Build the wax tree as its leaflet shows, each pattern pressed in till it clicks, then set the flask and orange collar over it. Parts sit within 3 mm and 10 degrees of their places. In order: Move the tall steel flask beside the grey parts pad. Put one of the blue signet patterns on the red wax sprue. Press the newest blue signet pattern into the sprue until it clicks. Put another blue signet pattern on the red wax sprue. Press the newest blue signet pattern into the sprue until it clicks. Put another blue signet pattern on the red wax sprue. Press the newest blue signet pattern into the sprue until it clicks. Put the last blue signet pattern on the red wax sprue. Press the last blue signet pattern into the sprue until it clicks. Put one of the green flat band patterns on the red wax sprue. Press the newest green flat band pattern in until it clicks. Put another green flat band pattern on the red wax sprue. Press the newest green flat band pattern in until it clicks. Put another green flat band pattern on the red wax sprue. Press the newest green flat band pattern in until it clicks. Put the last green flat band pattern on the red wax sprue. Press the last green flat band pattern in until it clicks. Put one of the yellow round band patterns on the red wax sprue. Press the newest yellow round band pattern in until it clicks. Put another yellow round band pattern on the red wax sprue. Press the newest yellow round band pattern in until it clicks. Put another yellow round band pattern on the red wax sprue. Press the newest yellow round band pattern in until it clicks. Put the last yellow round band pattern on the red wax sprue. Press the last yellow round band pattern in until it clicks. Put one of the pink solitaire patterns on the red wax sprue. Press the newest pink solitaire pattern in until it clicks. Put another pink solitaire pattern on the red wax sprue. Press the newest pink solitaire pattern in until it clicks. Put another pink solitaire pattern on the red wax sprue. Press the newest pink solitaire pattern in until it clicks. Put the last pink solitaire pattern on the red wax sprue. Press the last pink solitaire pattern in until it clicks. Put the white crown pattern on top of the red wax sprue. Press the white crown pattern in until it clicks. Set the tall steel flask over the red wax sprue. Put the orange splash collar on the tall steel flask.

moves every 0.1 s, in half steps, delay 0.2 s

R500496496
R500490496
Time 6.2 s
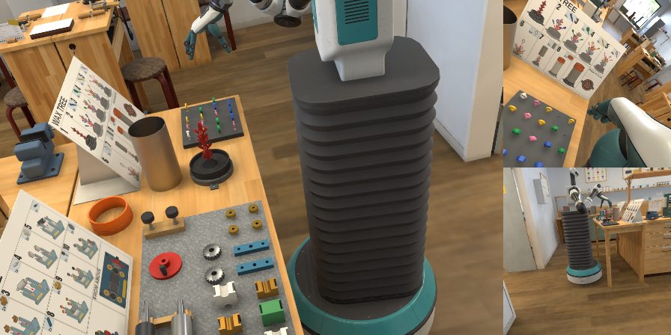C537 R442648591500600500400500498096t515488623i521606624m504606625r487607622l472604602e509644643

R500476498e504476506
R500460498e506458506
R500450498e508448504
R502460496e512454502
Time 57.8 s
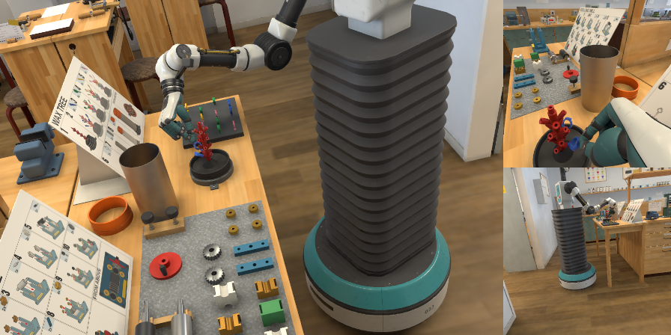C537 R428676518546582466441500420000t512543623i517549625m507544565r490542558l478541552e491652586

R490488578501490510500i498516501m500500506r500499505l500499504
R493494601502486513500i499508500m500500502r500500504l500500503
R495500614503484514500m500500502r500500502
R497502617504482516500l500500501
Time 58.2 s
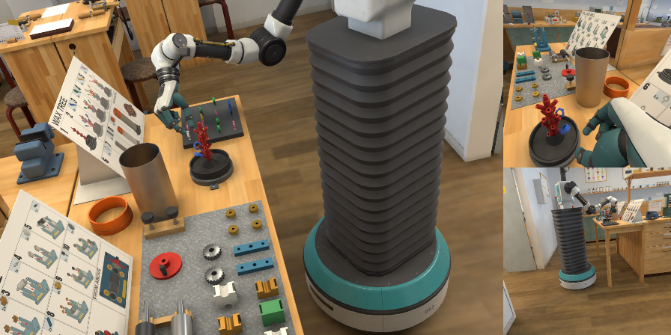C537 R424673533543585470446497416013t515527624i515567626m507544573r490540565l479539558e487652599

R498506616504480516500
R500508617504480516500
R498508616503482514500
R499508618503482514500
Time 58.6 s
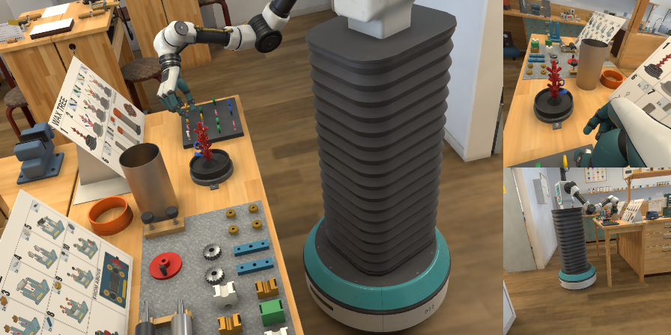C537 R423675555537590477457495410014t515526624i515567625m507544574r490540566l478539559e486650617

R500506617502482515500
R500506617504482516500
R500506617505482515500
R497506617505482515500
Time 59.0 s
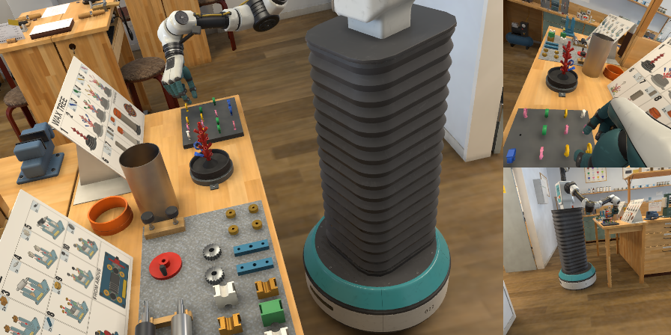C537 R422677580529594483469493405014t515526624i515567625m507544574r490540566l478539559e487641639

R498506616502482515500
R497504617502482515500
R498504613503482514500
R497502603503484514500
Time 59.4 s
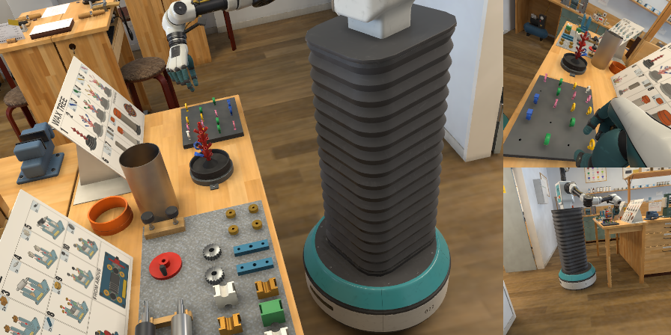C537 R421679608519598489484492402014t515526624i515567625m507544574r490540566l478539559e489623660

R497500587504486512500
R499498567504490509500
R499498544503494507500
R502498520501496503500
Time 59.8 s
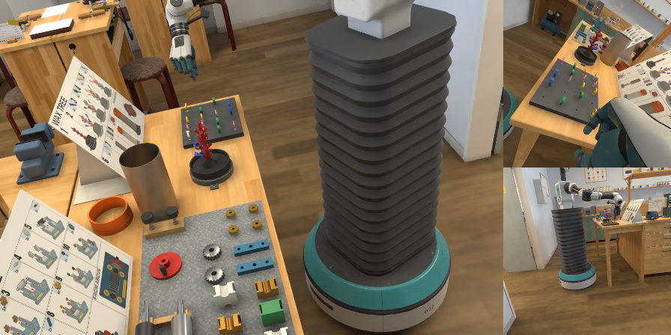C537 R420680625512599493494494400014t515526624i515567625m507544574r490540566l478539559e489615665

hold
hold
R502496497
hold
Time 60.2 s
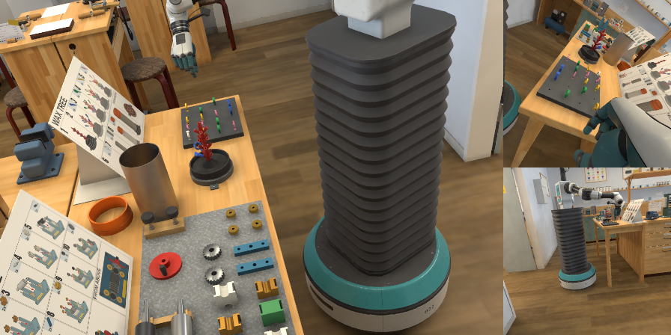C537 R420680630510599493497494400014t515526624i515567625m507544574r490540566l478539559e489613666

B500506500
B501516500
B502528500
B503538501
B503548501
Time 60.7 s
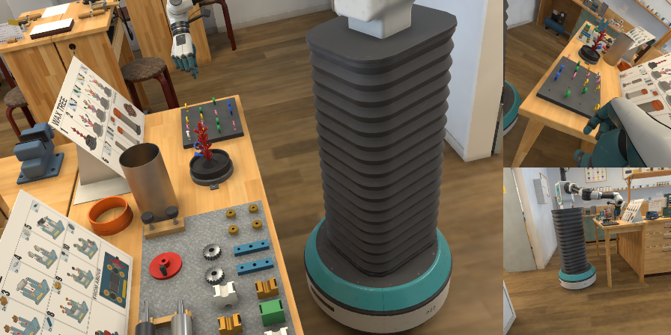C537 R421681628510599493497493400014t515526624i515567625m507544574r490540566l478539559e490613664

B504556501
B504561501
B505564501
B505567500
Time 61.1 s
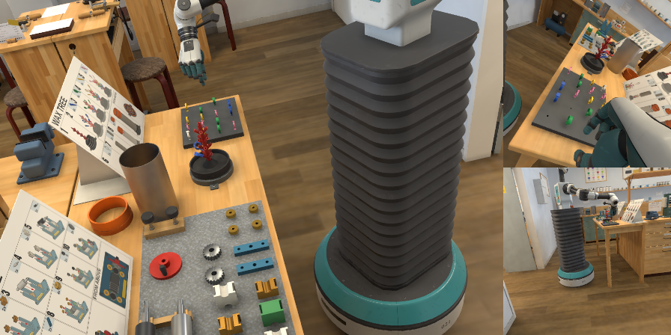C537 R430680609510599494497494400014t515526624i515567625m507544574r490540566l478539559e499612647

B505566500
B504564501
B504559501
B503553501
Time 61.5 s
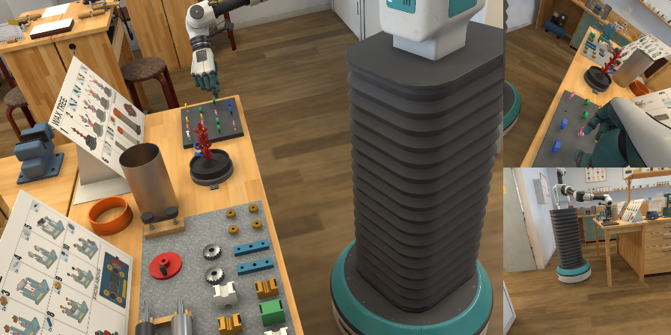C537 R445680581510599494497494400014t515526624i515567625m507544574r490540566l478539559e515613616

B503544501
B502534501
B502523500
B501511500
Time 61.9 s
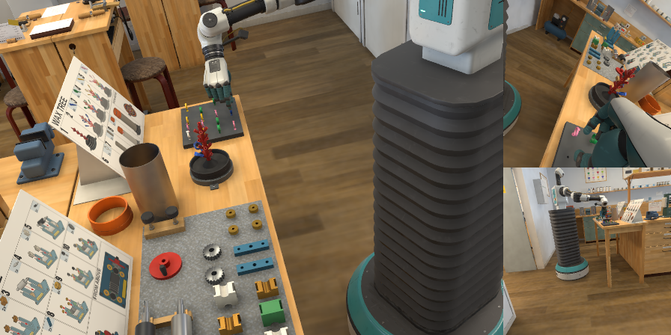C537 R455680563510599494497494400014t515526624i515567625m507544574r490540566l478539559e523613601

hold
hold
hold
hold
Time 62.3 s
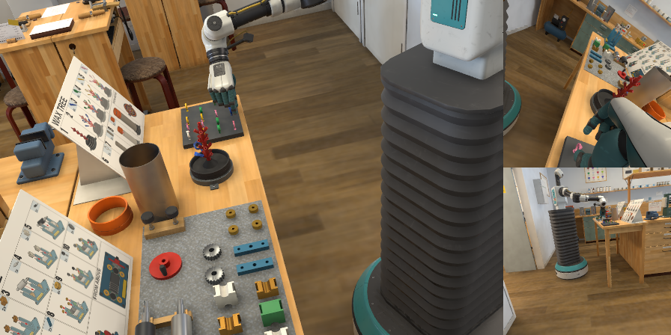C537 R457680558510599493497494400014t515526624i515567625m507544574r490540566l478539559e526614595

hold
hold
hold
hold
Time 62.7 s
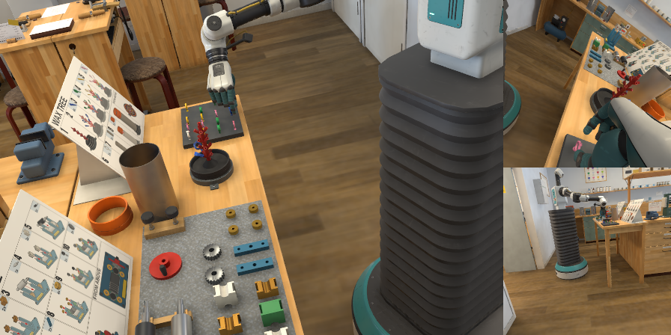C537 R457680558510599494497494400014t515526624i515567625m507544574r490540566l478539559e526613596

R499500513501498503500
R497500528502496508500
R492500547503492514500
R488500565503490518500
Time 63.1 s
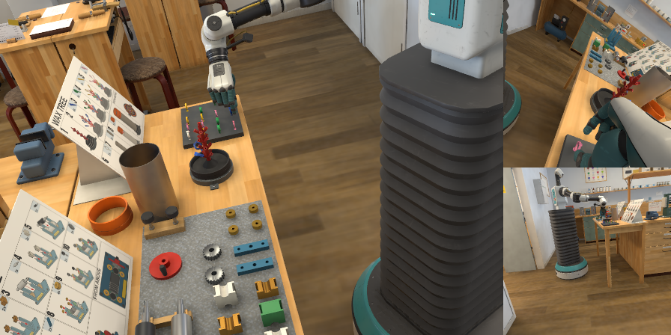C537 R457680559509599494498494400014t515526624i515567625m507544574r490540566l478539559e526613596

R485498587503486523500
R482498599505484526500
R483500593506486525500
R487506574505490519500
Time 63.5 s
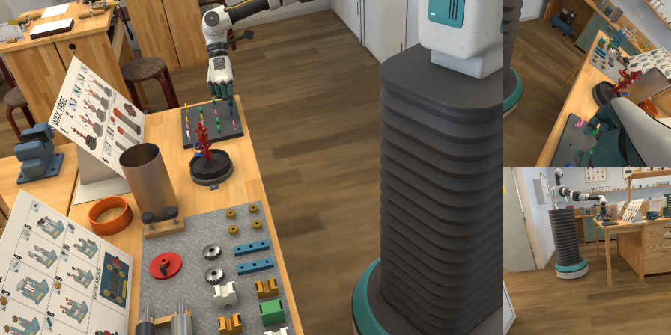C537 R453681573497600496506496400014t515526624i515567625m507544574r490540566l478539559e526609597

R493514542502494513500
R500518516501496505500
R503512499
hold
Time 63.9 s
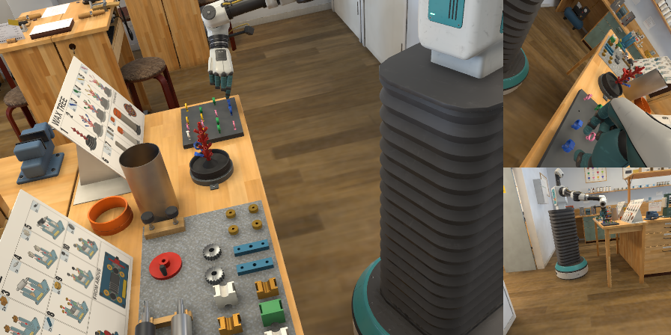C537 R449683589483599497514499401014t515526624i515567625m507544574r490540566l478539559e524610595

hold
hold
hold
hold
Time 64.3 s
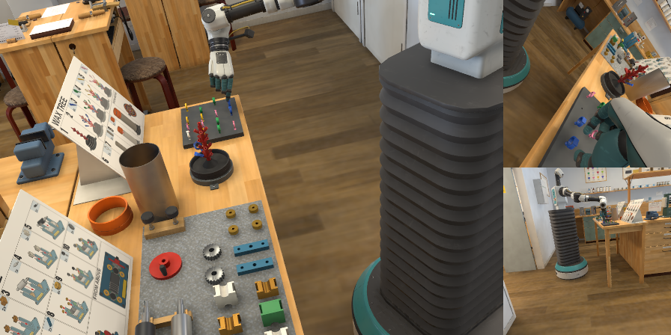C537 R449685589483599497515500401014t515526624i515567625m507544574r490540566l478539559e523613594

R505494496
R506494494
hold
hold
hold
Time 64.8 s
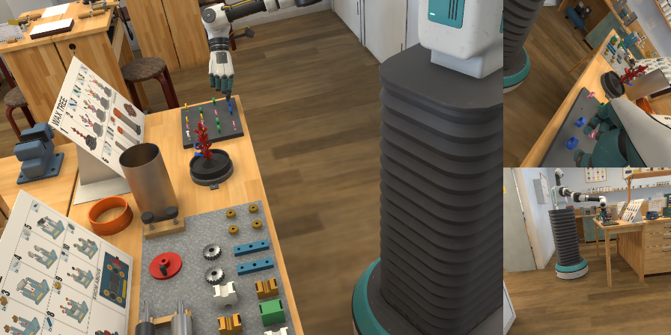C537 R449685589483599498515500401014t515526624i515567625m507544574r490540566l478539559e524612594

R504508498
R504520498
R504524498
R504520498i500499500
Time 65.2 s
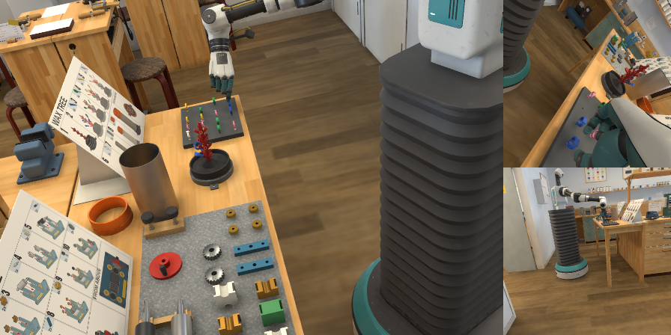C537 R449687589483599497514500401014t515526624i515567625m507544574r490540566l478539559e524613594

R505514496t501504499i501495499m500500499r500500499l501500499
R505508496t500504500i500495500m499500500r500499500l501500500
R504500498i500496500r500500501
Rt500502501i500497501r500500501l500500501
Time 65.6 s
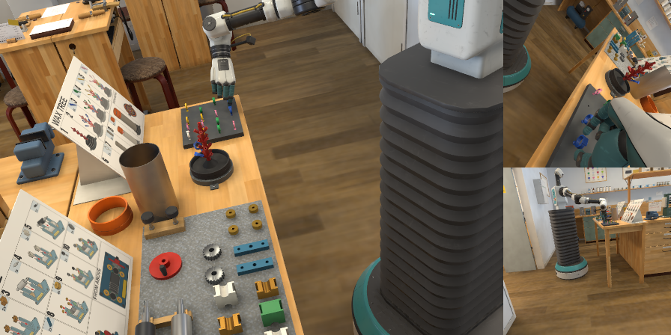C537 R449691589483599497514500401011t515528624i515564625m507544574r490540566l479539559e522617591

Rt500503500i500499500
Rt500500499i500498499
Rt500503499i501495498m500500499r500500498l500501499
Rm500500497r500500497l500500498
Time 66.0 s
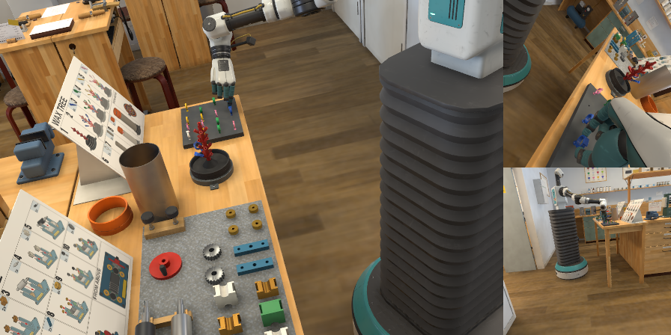C537 R449692589483599497515500401008t515530624i515562626m506544574r490540566l479539560e522618590

Rr500500497l501500497
Rm500500497r500500497l500500497
R504494498m500500497
R504490498r500501498
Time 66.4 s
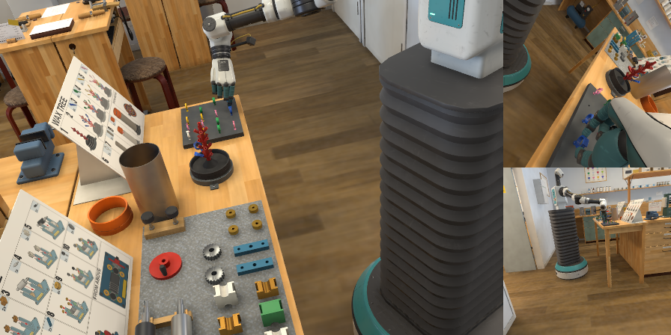C537 R449692589483599497514500401008t515530624i516561625m506544571r490540563l479539557e522618590

R504480498l500501499
R505470499
R505454496
R503442488498498503500
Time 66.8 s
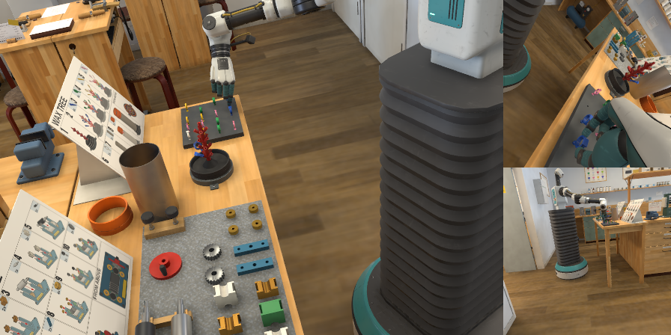C537 R449690589483599498514500401008t515530624i516561625m506544569r490541561l478540555e522617591

R497442458493484512500
R490452424488472520500
R489466395483462527500
R489478383480460532500
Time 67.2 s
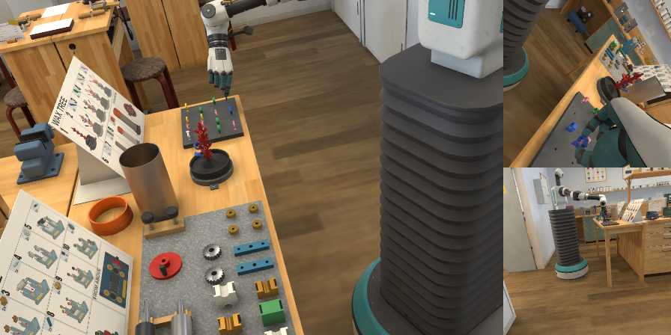C537 R448679581476597491525497403008t515530624i516561625m506544569r490541561l478540555e525607597

R492486378476458535500
R497488379476458535500
R503488380475460537500
R507488380475462537500t501504499i500498500m500500499
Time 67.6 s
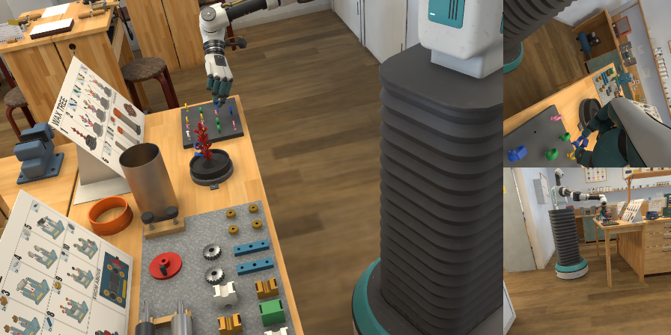C537 R445676559462588471550493413008t515530624i516561625m506544569r490541561l478540555e525610596

R511490385475464537500
R512492388476468535500
R511502406481474528500i500496499
R508510430485480521500
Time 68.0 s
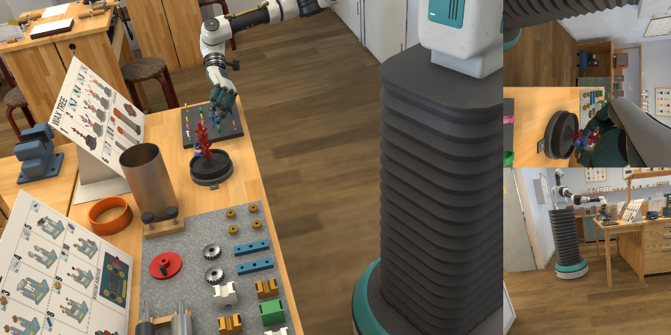C537 R446673534452569446572496431008t516530624i516562626m506544568r490541561l478540555e525619592

R503516457491490511500
R499518478497496505500
R498510492
hold
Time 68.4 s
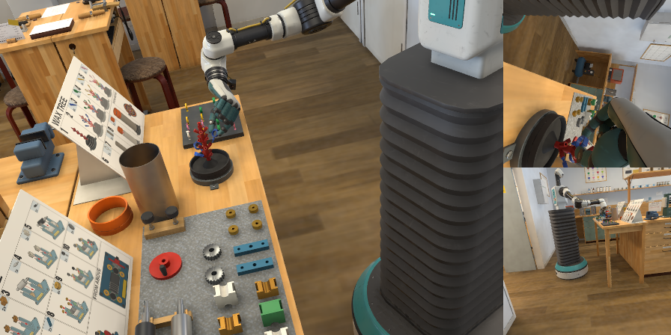C537 R446676521451557434580500440007t516530624i515561626m506544568r490541561l478540555e524628584

hold
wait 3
R500498500
hold
hold
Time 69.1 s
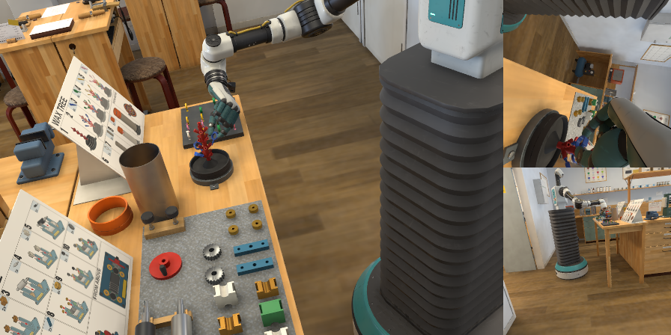C537 R446677521451557434580500440007t516530624i515561626m506544568r490541561l478540555e524630583

hold
R503498495502498501500
R502498492501498503500
R501500491501498503500
R498502492
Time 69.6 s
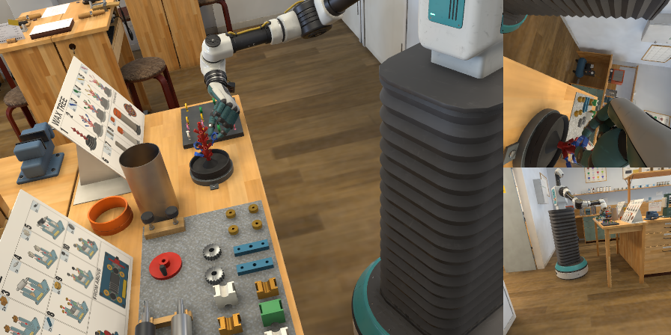C537 R446677520451557434581501441007t516530624i515561626m506544568r490541561l478540555e524631582

R498504492
R497504493
R499504495
R499502495
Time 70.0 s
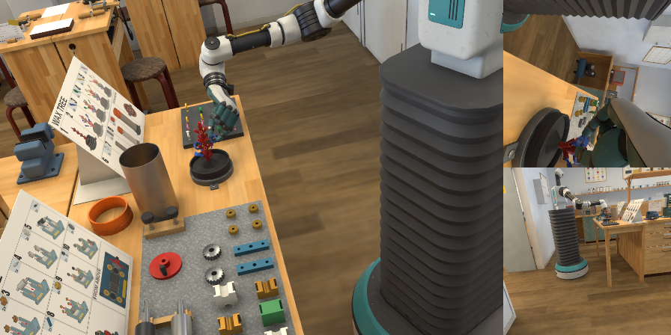C537 R445678519451557434581502442007t516530624i515561626m506544568r490541561l478540555e523632580

R500500496
hold
hold
R502498497t500506499i501494498
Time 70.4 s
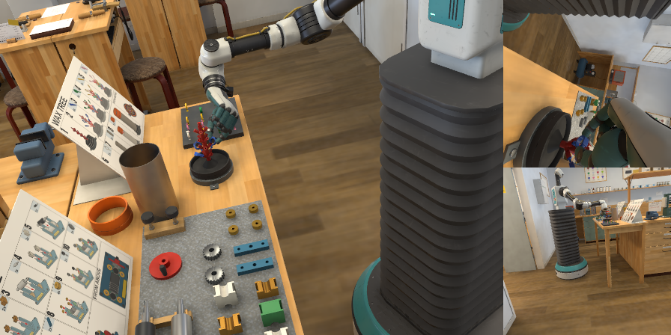C537 R445679518451557434581502442007t516530624i515561626m506544568r490541561l478540555e523633578

R500500496r500500499
R500500496t500502500i500498500
Rt500499500i499502501r500500501
Rt500496500i499504500r500500501
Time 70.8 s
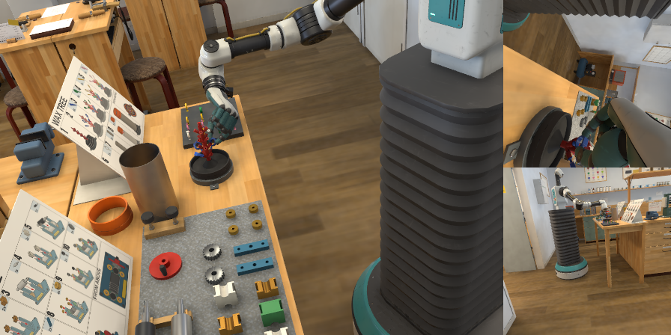C537 R444680518451557434581502442007t515530624i516560625m506544568r490541561l478540555e523634578

Rt500495500i499505500
Ri500504500
Rt500499500i500504500m500500502r500500501l500500501
Rm500499503r500500502l500500502
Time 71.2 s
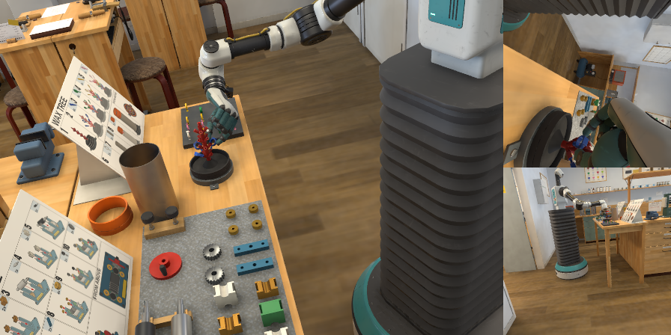C537 R444680518451557434581502441013t515526624i515565626m506544568r490541561l478540555e523634578

Rm500499504r500499503
Rm500499503r500499503l500500502
R503496499m500500502r500500502
R507488507m500500502r500500502
R511478513499502497500t500505500i500494500l501499502
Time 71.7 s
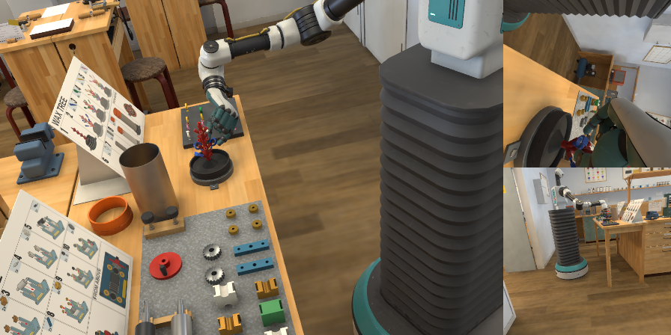C537 R444680518451557434581502441014t515526624i515568626m506543572r490540564l478540557e523634577

R512478514
R510482511498502499500i500494500
Rt500504500i501494500
Ri501494500
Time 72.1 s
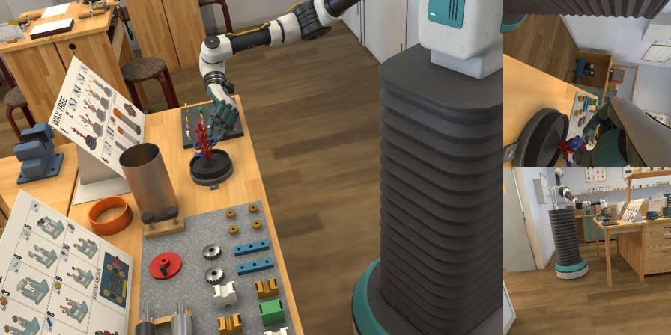C537 R446677520451558434581500441009t515529624i515564626m506543574r490540566l479539559e524631581

Rt500504500i501494500
Rt499504500i500494500
R500498496t499504500i500494499
Rt500504500
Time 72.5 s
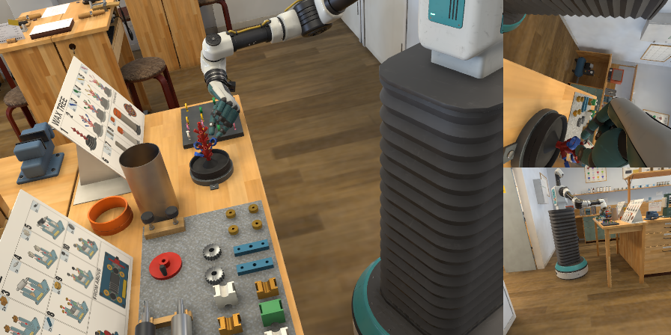C537 R446676521451557434580500440002t515533624i516557626m506543574r490540566l479539560e524630583

Rt500504500
R501498498t500504500i500499500
R500500496t500505500
R497504493t500503499i500498499
